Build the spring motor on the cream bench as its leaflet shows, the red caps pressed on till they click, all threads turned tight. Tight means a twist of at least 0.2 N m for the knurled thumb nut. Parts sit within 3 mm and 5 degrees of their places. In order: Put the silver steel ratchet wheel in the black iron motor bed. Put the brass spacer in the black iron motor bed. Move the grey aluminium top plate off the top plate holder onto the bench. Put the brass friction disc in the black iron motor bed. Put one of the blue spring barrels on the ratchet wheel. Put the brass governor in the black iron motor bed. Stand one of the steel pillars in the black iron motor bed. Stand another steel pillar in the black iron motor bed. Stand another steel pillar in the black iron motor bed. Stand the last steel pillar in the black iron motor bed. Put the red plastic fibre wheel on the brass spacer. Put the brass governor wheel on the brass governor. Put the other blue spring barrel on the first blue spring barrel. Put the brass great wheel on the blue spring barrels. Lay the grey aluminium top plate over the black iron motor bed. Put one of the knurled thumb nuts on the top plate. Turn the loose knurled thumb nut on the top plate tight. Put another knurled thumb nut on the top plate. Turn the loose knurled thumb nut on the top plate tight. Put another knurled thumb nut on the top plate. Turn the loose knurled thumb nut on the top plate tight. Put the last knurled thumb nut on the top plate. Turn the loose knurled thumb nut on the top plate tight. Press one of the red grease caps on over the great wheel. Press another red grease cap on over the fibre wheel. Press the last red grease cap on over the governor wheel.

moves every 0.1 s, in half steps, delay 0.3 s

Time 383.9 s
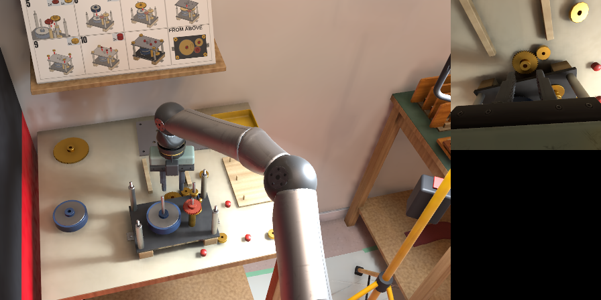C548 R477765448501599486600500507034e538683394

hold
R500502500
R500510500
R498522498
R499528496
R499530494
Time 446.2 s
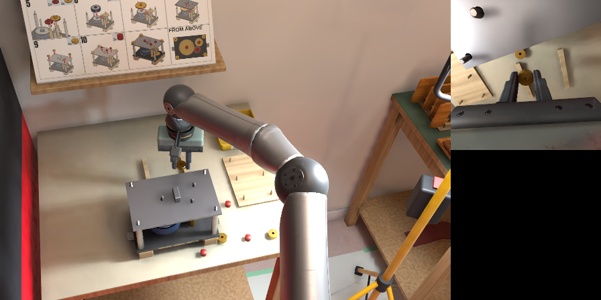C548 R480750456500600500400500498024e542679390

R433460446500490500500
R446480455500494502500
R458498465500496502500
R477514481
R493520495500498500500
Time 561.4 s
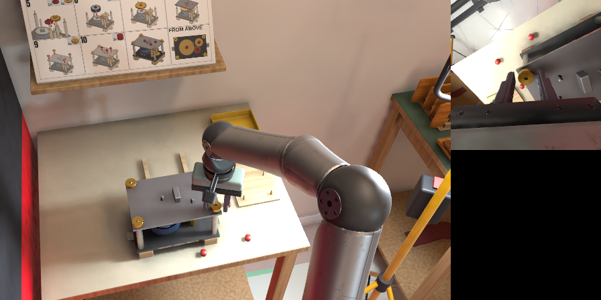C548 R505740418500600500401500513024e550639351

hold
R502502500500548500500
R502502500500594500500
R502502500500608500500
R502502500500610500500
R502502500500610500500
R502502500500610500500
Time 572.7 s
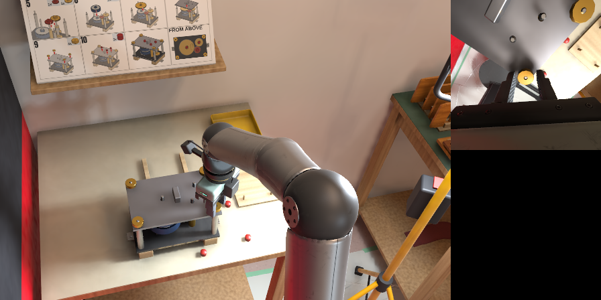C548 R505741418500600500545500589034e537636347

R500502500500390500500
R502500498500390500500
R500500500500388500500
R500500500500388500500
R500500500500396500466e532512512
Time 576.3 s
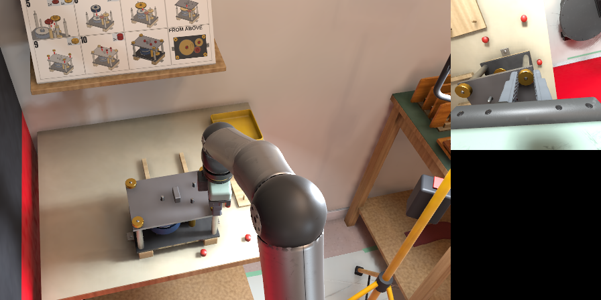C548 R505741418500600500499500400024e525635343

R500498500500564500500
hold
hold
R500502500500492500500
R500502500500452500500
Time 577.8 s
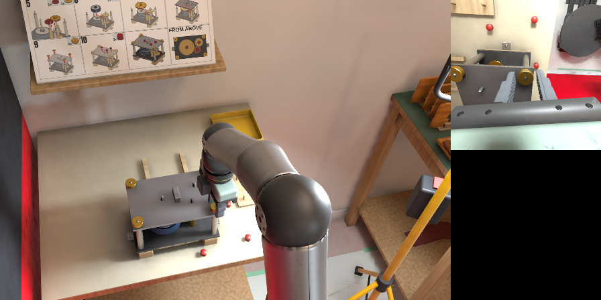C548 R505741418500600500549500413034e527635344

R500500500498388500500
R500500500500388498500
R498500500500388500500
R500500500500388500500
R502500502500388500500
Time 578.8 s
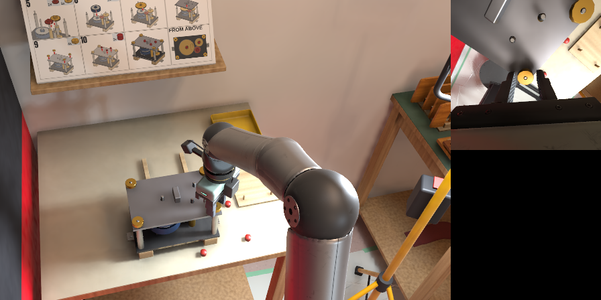C548 R505741418500600500545500589034e537636347

R500500500500390500500
R498500500500388500500
R500500500500388500500
R502500500500388500500
R500500500500396500466
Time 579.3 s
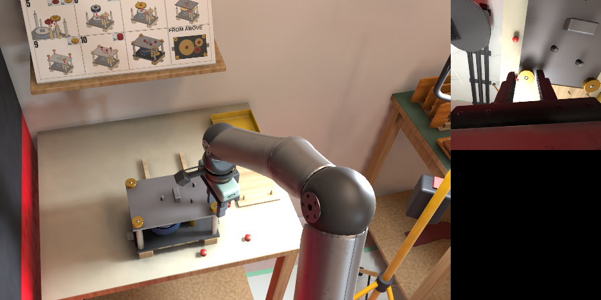C548 R505741418500600500442500582034e544637349

R500500500500436500500
hold
hold
hold
hold
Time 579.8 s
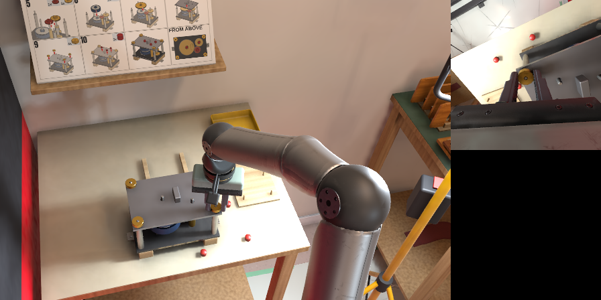C548 R505741418500600500400500503024e550639352

R500500498500548500500
R500500498500596500500
R500500498500614500500
R500500500500614500500e479494492
R500500500500614500500
R500500500500614500500
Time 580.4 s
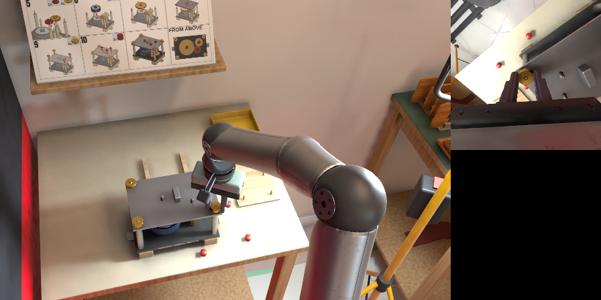C548 R505741418500600500403500526024e547638351

R500500500500612500500
R500500500500612500500
R500500500500614500500
R500500500500612500500
R500500500500612500500
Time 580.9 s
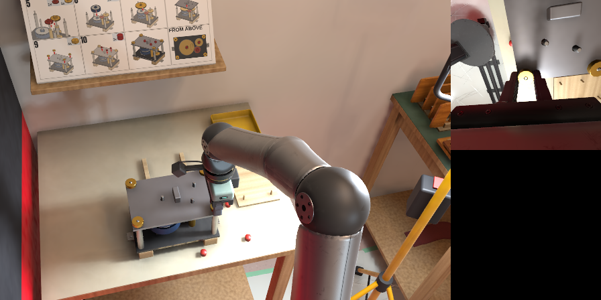C548 R505741418500600500478500598024e540636348

R500500500502612500500
R500500500502612500500
R500500500500612500500
R500500500500612500500
R502500500500612500500
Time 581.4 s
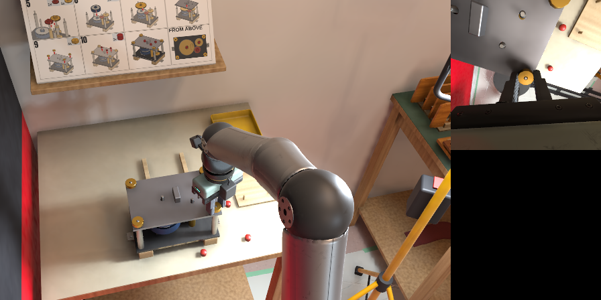C548 R505741418500600500583500556024e534636346

R502500500502612500500
R502500500502612500500e491500496
R502500500500612500500
R502500500500612500500
R502500500500612500500
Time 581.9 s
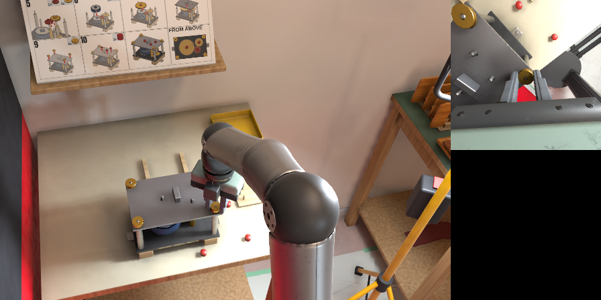C548 R505741418500600500588500453024e529635344

R502502500500612500500
R502502500502612500500
R502502500502612500500
R502502500500612500500
R502502500500604500510
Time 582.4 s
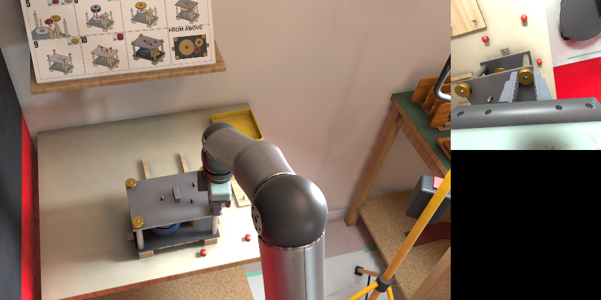C548 R505741418500600500500500400024e525635343

R502500500500564500500
R502500500500522500500
hold
R498502498500492500500
R498502498500452500500
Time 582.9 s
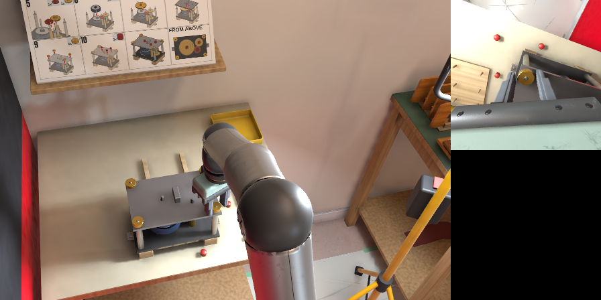C548 R505741418500600500420500440034e521636342

R500500500500408498500
R502500502500390498500
R500500500500388500500
R500500500500388500500e525498507
R500498500500388500500
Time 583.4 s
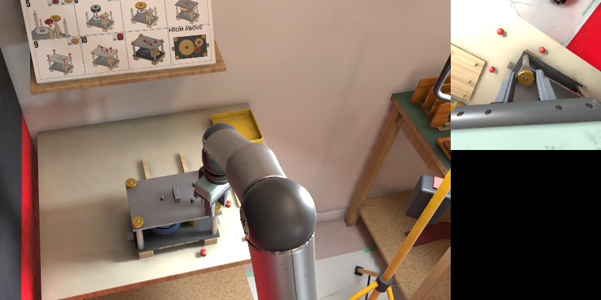C548 R505741418500600500445500416034e522636342

R500498500498388500500
R500500500498388500500
R500502500500388500500
R500500500500388500500
R500500500500390500500
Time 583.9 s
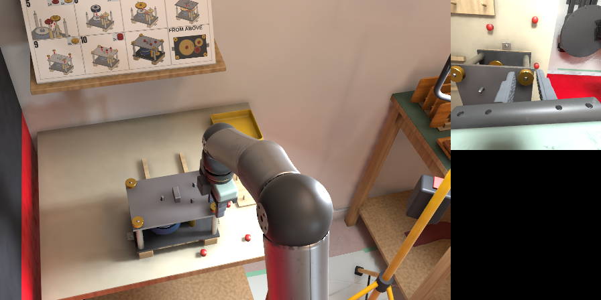C548 R505741418500600500549500413034e528635344

R500500500500390500500
R500500500500388500500
R500500500500388500500
R500500500500388498500
R500500500500388498500
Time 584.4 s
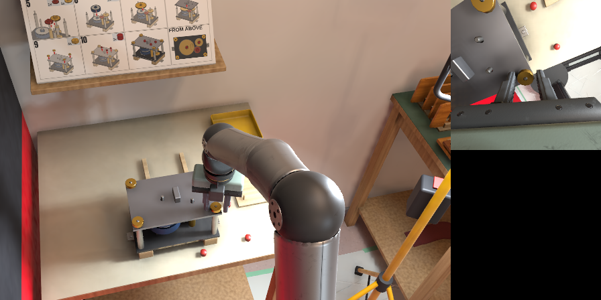C548 R505741418500600500600500491034e532635345

R500500500498388500500e527504509
R502500500498388500500
R502500500500388500500
R498500500500388500500
R500500500500388500500
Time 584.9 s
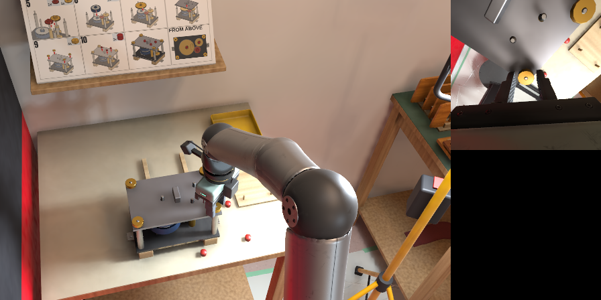C548 R505741418500600500545500589034e537636347

R500500500500388500500
R500500500500388500500
R500502500500388500500
R500500500500388500500e532510512
R500500500500396500466
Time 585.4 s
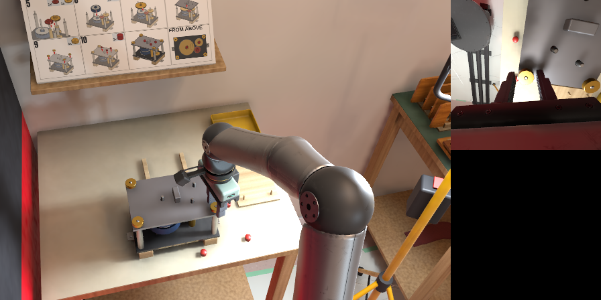C548 R505741418500600500442500581034e543637349

R502500500500438500500
R500500500500480500500
hold
hold
hold
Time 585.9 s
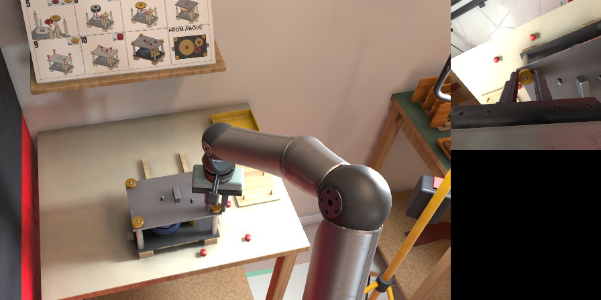C548 R505741418500600500400500503024e550639352

R500500498500548500500
R500500498500596500500
R500500498500612500500
R500500500500614500500
R500500500500616500500
R500500500500616500500
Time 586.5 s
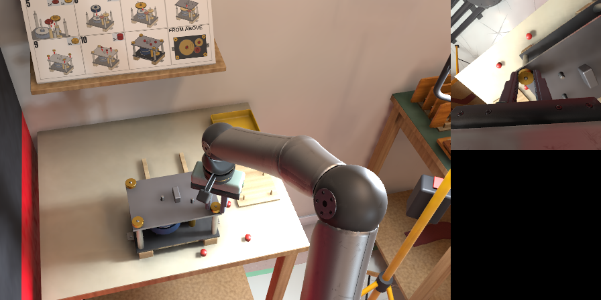C548 R505741418500600500407500536024e547638351

R500500500500612500500
R500500500500612500500
R500502500502614500500
R500502500502612500500
R500502500500612500500
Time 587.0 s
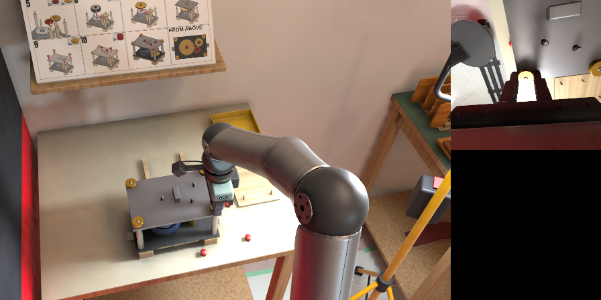C548 R505741418500600500490500599024e540637348

R500502500500612500500
R500502500500612500500e489498496
R500502500500612500500
R502502500500612500500
R502502500500612500500
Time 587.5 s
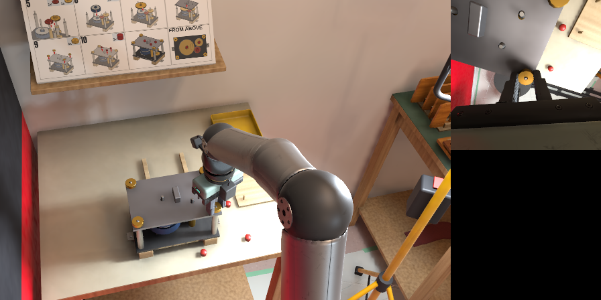C548 R505741418500600500583500555024e534636346

R502502500500612500500
R500502500500614500500
R502502500500614500500
R502502500502606500500
R502502500502568500500
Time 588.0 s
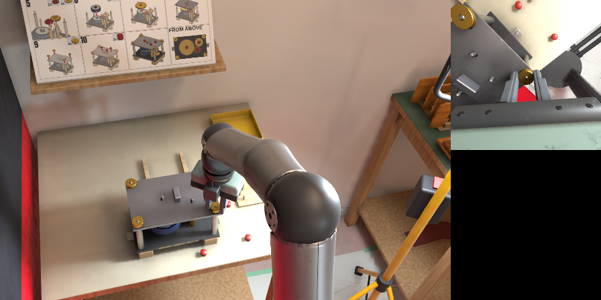C548 R505741418500600500588500452024e530635345

R500500500500524500500
hold
R500500500500502500500
hold
R500500500500502500510
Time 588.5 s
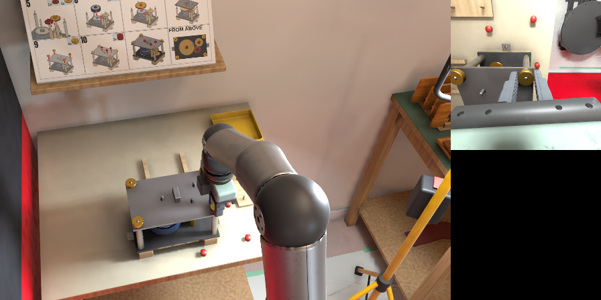C548 R505742418500600500534500406026e526635344

R500500500500502500507
hold
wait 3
R500484500
R504470499500498500495
R522472500500496500500
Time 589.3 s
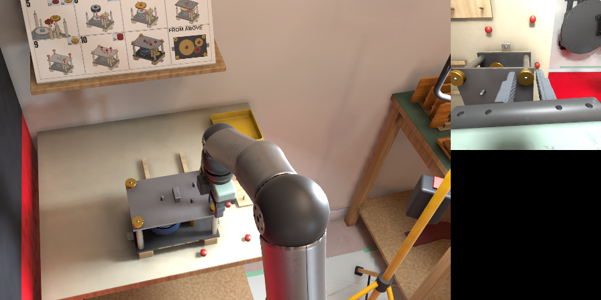C548 R505742418500600500533500406033e526635344

R542486502500494500500
R564506505500490500500
R577526505500486500500
R568556505498482500500
R553580502500482500500
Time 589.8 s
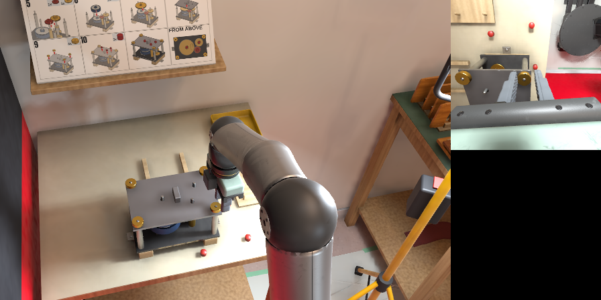C548 R510736418500600500536500407028e529634341

R535588501500484500500
R520582500500484500500e509524549
R508572502500488500500e508524542
R502558500500494500500
R500540500500496500500
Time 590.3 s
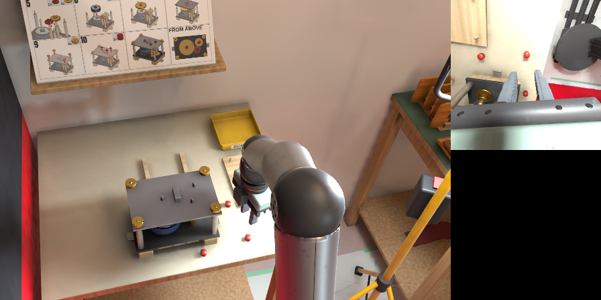C548 R527753419500600500550500413028e532637349

R500524500
R500512500
hold
hold
hold
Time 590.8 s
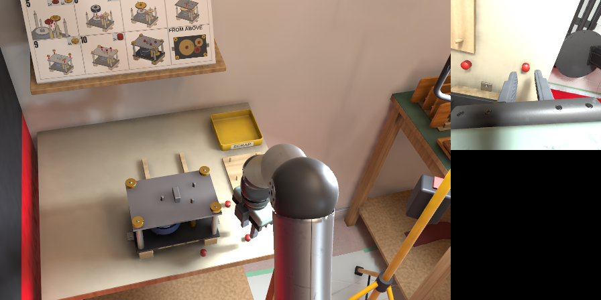C548 R528767419500600500556500417028e533642358

hold
R500510500
R502522500
R502530500
R500530500
R500524500
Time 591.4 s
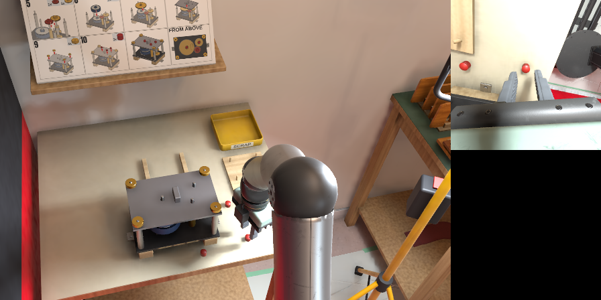C548 R528768419500600500556500417028e533643359

R500518500
hold
hold
R500500500502500500472
hold
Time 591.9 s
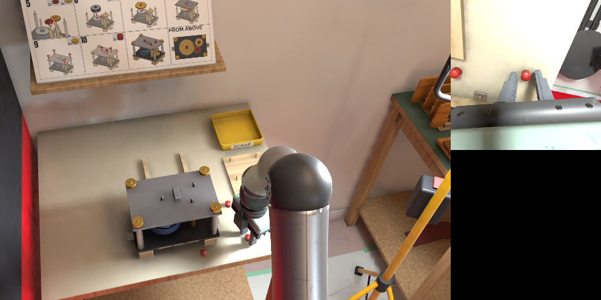C548 R528776419500600499556500417028e532646363

hold
hold
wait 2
R500480500
R500456500
R500428500
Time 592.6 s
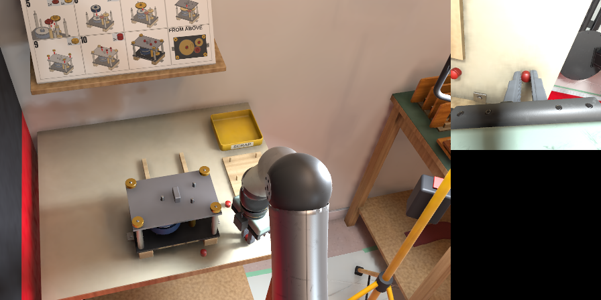C548 R528776419500600500556500417015e532646363

R498404502
R487388502
R473386503
R455398503
R438412506
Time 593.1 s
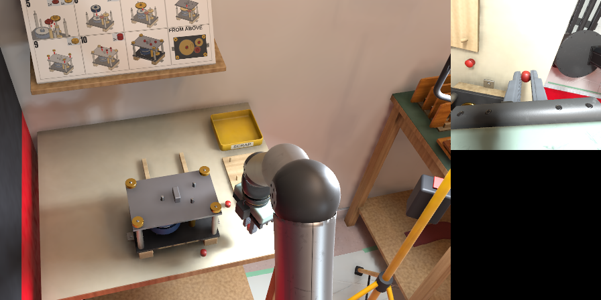C548 R528761419500600501556501417015e533640353

R417436508
R400458509
R386480510
R382496511
R387504513
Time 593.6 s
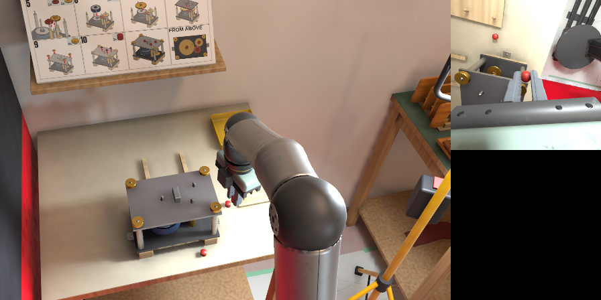C548 R513734421500600500556501417015e530634342

R398506511
R419510507e470520527
R438514506
R464516505
R485518501
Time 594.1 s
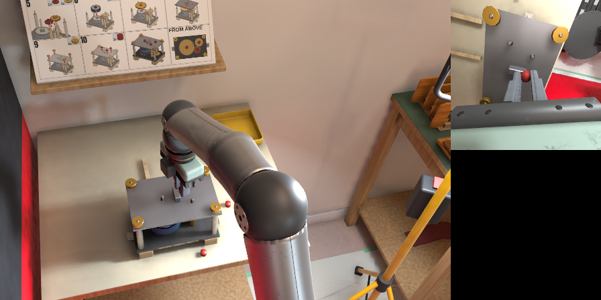C548 R482732423500600500556500417015e519639348

R498512500
hold
hold
hold
R500502500
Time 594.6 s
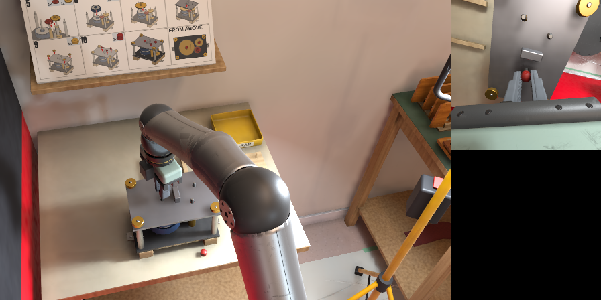C548 R473736424500600500556500417015e515642352

R500506498
R500510498
R500510500500498500500
R500510500
R500510500
R500510500
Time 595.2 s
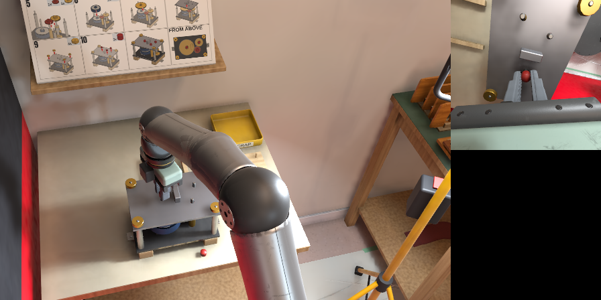C548 R473738424500600500556500417015e515642352

R500512500
R500508500
R500504500
hold
hold
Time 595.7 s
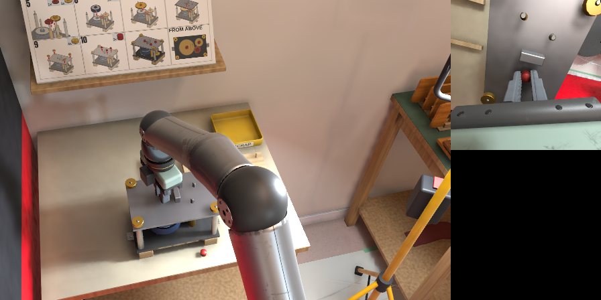C548 R473740424500600500556500417015e515643353

R500506500
R500508500
R502510500
hold
R502510500
hold
hold
R502504500
R502500500
R502498500
R502496500
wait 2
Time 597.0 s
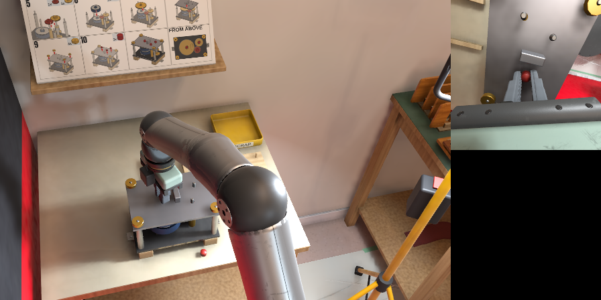C548 R473741424500600500556500417015e514643353

R500500500
hold
hold
hold
R502498500500500500510
R502496500500500500506
hold
R500498500
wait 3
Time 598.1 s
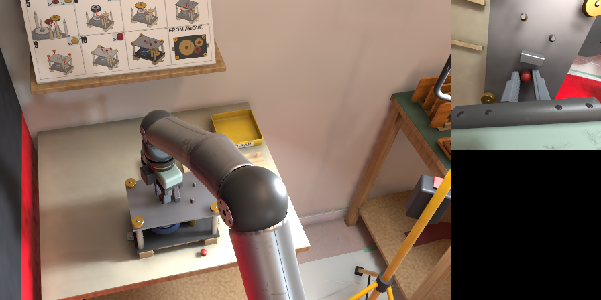C548 R474740424500600500556500417021e515643353

hold
R502484500500496498500
R507466504500488498507
R524462513500470500500
R544466525498454500500
R557476530498442500500
R561484530500432500500
